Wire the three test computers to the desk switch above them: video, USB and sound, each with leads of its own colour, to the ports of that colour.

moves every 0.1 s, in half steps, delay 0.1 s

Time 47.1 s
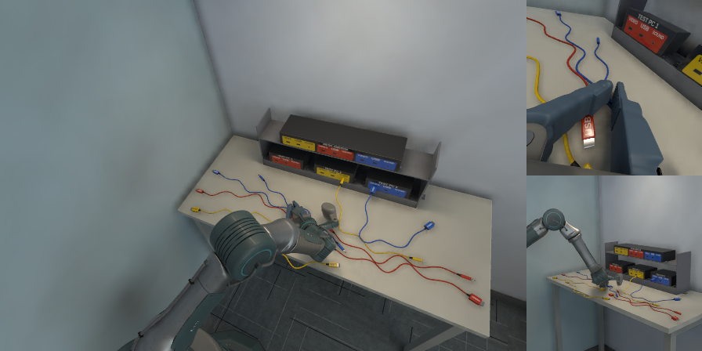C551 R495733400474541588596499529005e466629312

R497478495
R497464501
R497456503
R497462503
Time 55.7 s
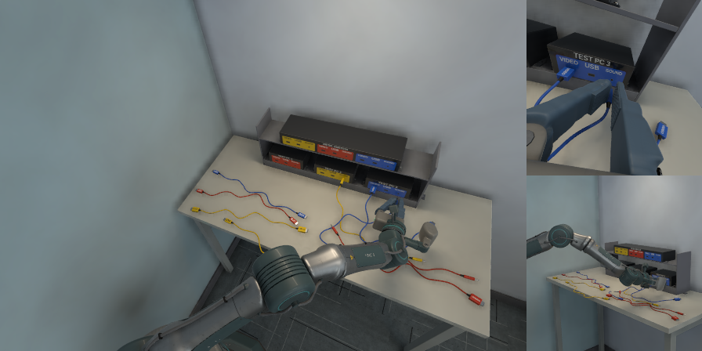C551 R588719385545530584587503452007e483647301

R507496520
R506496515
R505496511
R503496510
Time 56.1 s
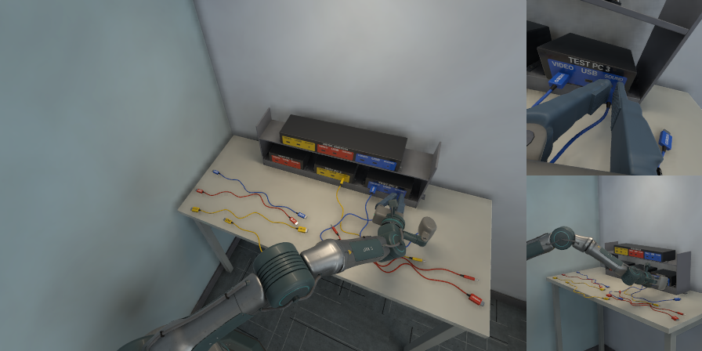C551 R590719389547530583587502450007e484650303

R500496507
hold
hold
hold
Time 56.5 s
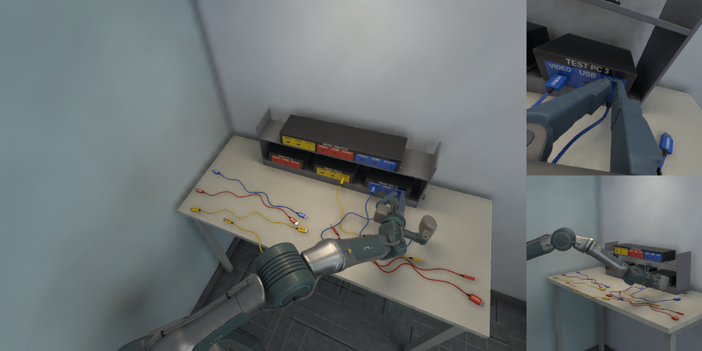C551 R590719391547530583587502450007e484651304

R498496501500500500510
R497496500500500500506
R496500498
R495504494500498500500
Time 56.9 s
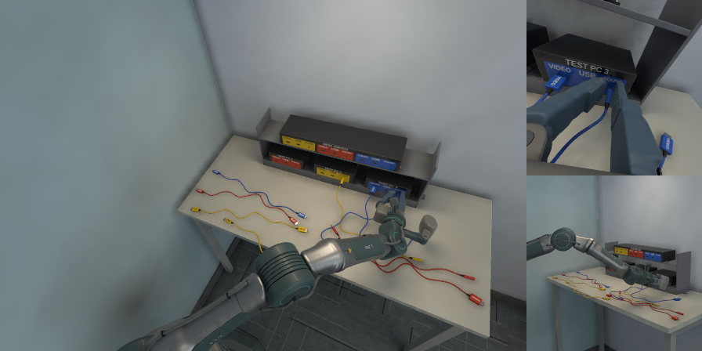C551 R591719391547530583587502450014e484651304

R496502495
hold
hold
R494496499500500500487
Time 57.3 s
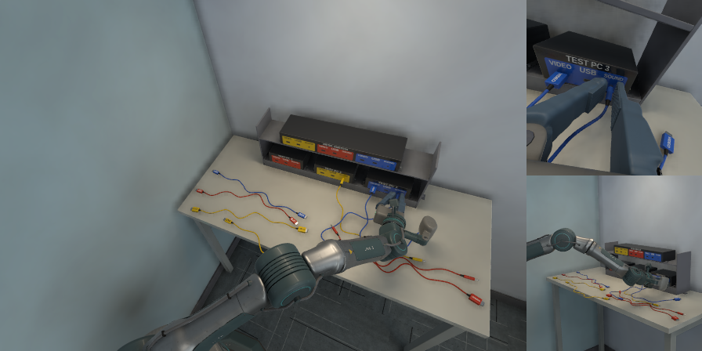C551 R590720390546530583587503451013e484652304

hold
hold
R497496500
hold
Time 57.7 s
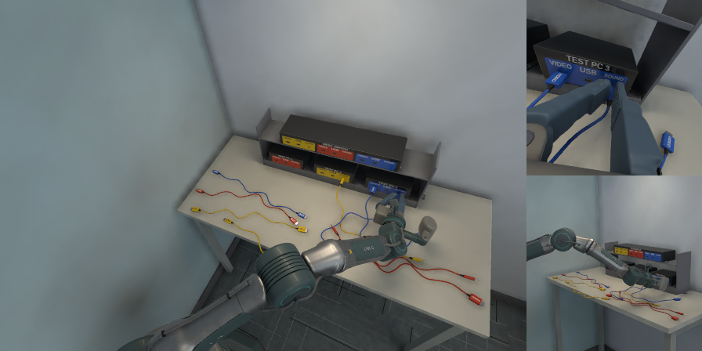C551 R590720390546530583587503451008e484652304

R496496501496500501500
R498494504494500502500
R500494510
R500494517
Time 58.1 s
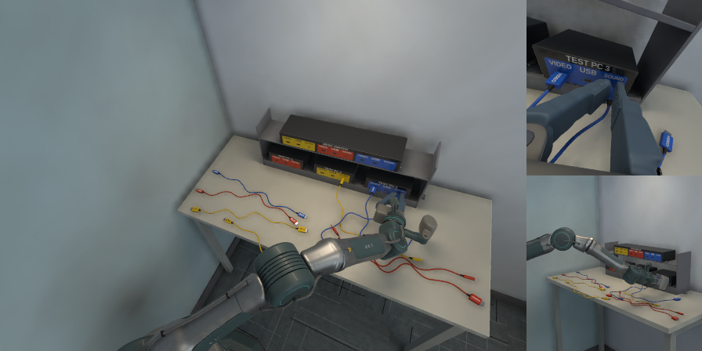C551 R590720390546534582587502450008e484651304

R501494523
R500492529503498498500
R499492530
R499490530
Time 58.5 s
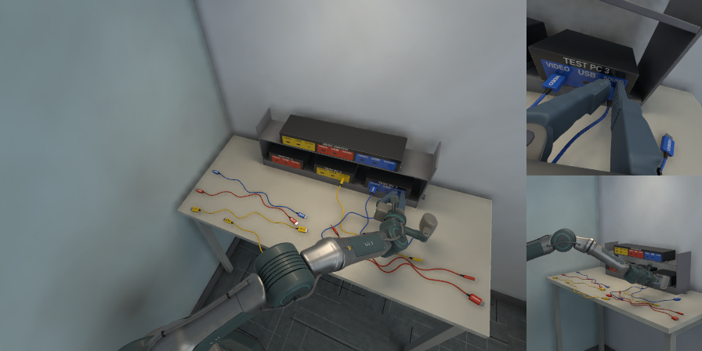C551 R591720392546534582587502450008e484653305

hold
R498492523
R497492509
R496494501503500501500
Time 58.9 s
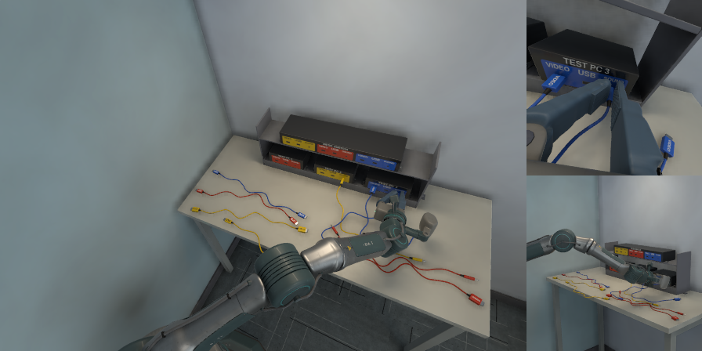C551 R591720392546534582587502450008e484653305

R493494497
R493494497
hold
hold
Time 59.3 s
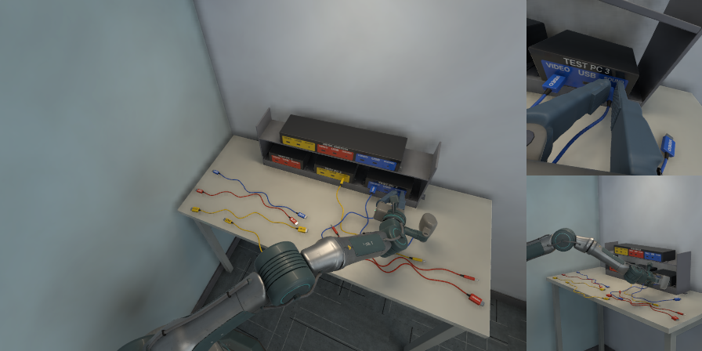C551 R591720392546533582587502450008e484652305

R494494502500498500510
R495494503500498500506
hold
R496494501
R493484493
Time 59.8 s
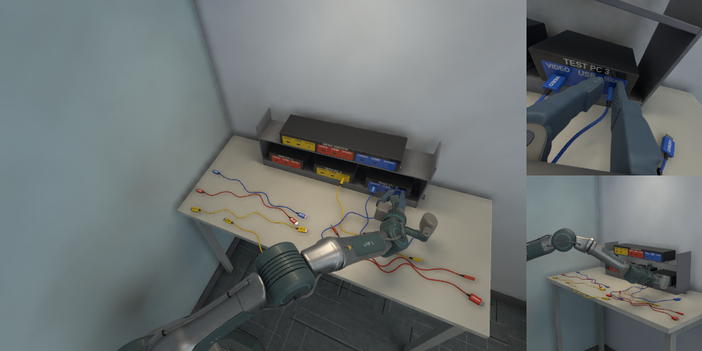C551 R591720392546534582587502451016e484652305

R487470485
R466452479500496500500
R441446485498492501504
R415464506496486505500
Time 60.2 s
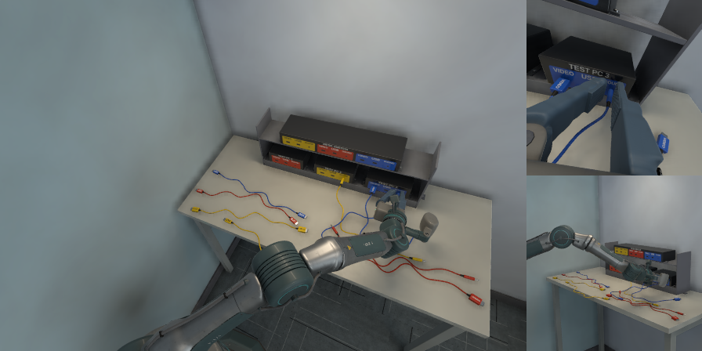C551 R588715390545534583587502451014e482646303

R398490531494480506505
R388508544494478506500
R385508545496476505503
R385506545497476506500
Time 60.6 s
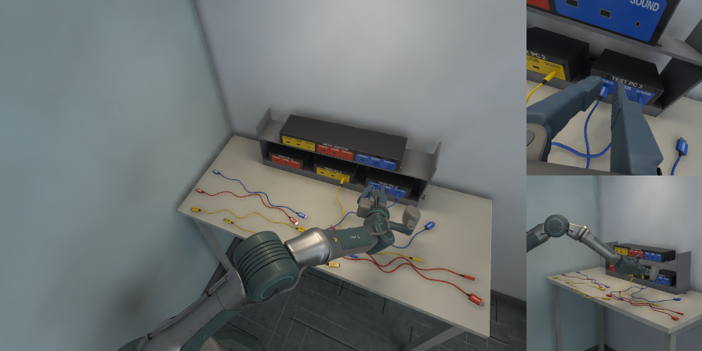C551 R570712394534537586592504462021e475635304

R388508544496476506500
R386508544497474504500
R386508544497474503505
R386506544497474503500
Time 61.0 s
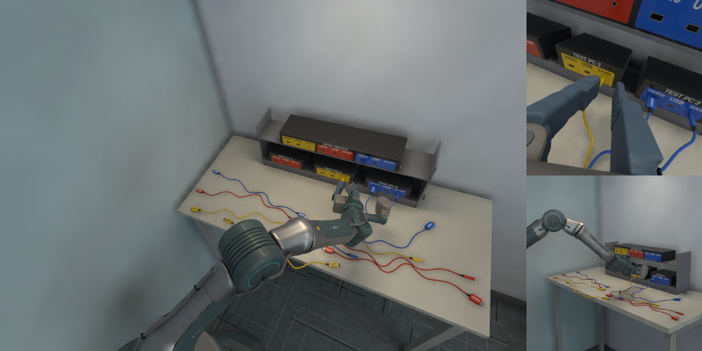C551 R547714404518540590597506477024e469629307

R386506544499474503503
R388506543499474503500
R387506542499474502500
R387506544500472502500
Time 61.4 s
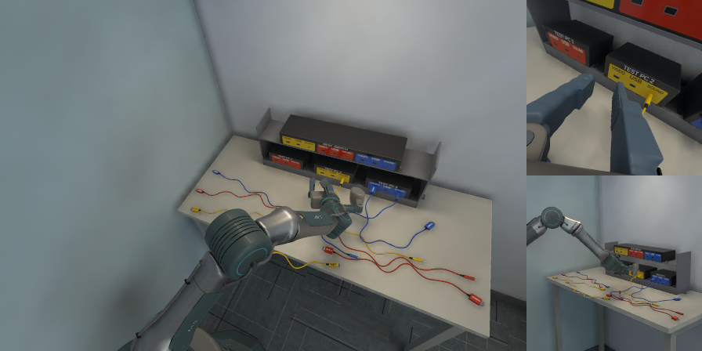C551 R524716413501542591600508495032e463626312

R388506543502472502505
R389506541502472502500
R388504541502472502503
R389504542502472502500
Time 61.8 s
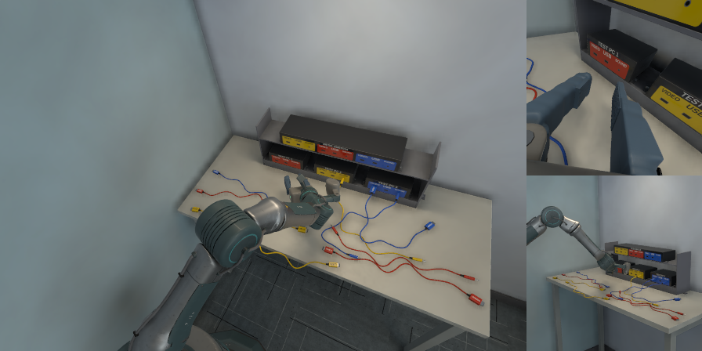C551 R501718423483541590599509514037e458626318

R387506541502472500500
R387506540502470500500
R389506540504470500505
R390506540504472499500
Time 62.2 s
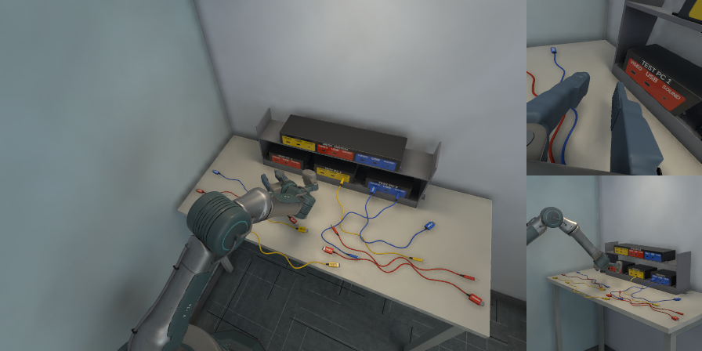C551 R478719432465540585594509534040e452627326

R389504541506472499503
R389504540506470500500
R391506539507470498500
R396504537508472497500
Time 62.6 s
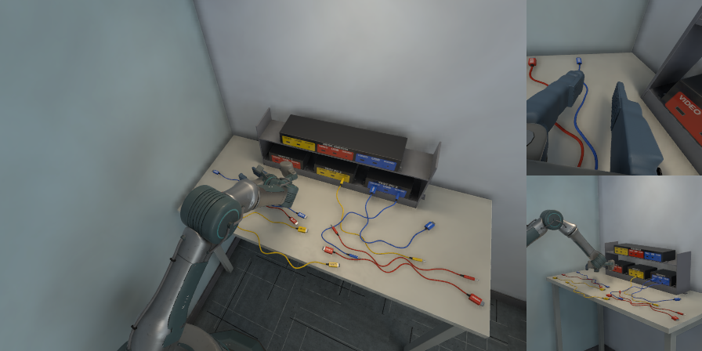C551 R455721440449538577585507553048e447631334

R404504534508474497503
R424502527507480500500
R442502520506484499500
R452498516506486499500
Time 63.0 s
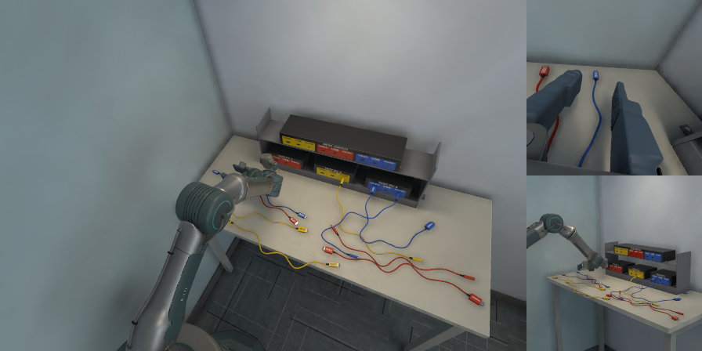C551 R435723448436535568574502568051e441636341

R454500514506488500500
R471500508
hold
R500496497500500500500
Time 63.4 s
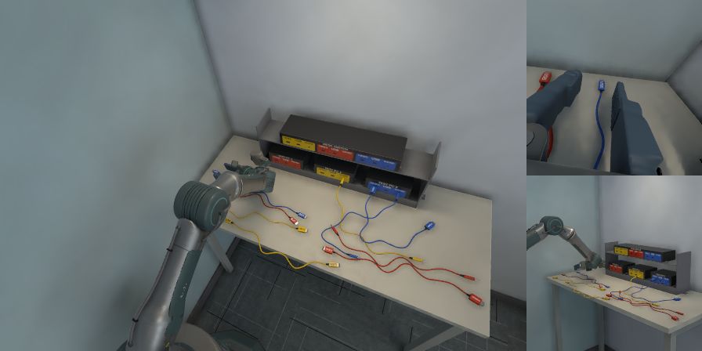C551 R426723451431533564568500573051e438639345

hold
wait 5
R501498499
hold
hold
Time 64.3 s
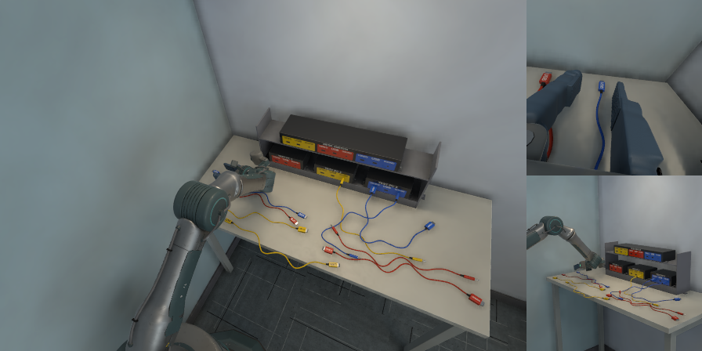C551 R427723451431533564568500573051e438639345

hold
R490500504500494500497
R479506509501488499485
R463514518501478499500
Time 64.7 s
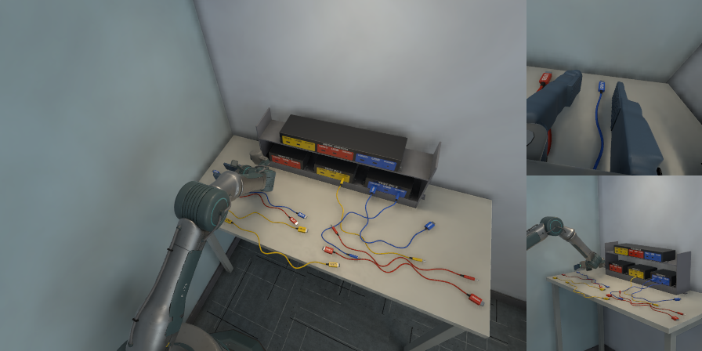C551 R426724452429534562566500575050e438640345

R450518525500472500481
R449520526500472500500
R458520520500478500500
R471518511502486499500
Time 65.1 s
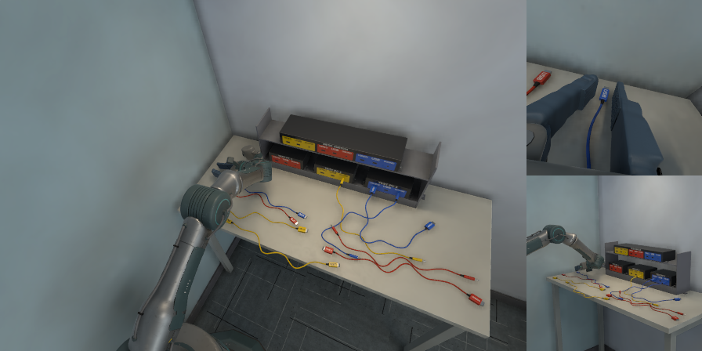C551 R417728457419534548551499586027e436652352

R483520503
R495518498
R498514496
R498508496
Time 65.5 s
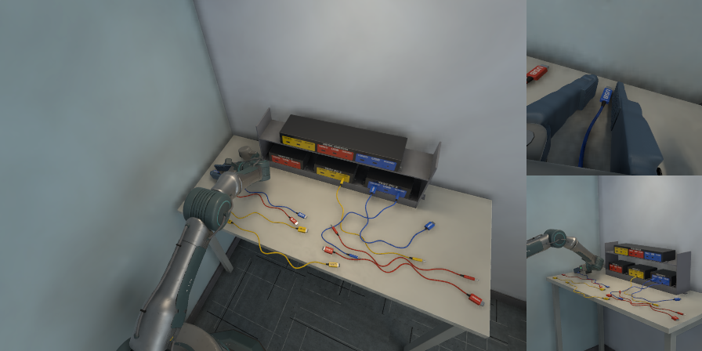C551 R413733458417534545547499588027e435658355

hold
hold
R499500498498500501473
hold
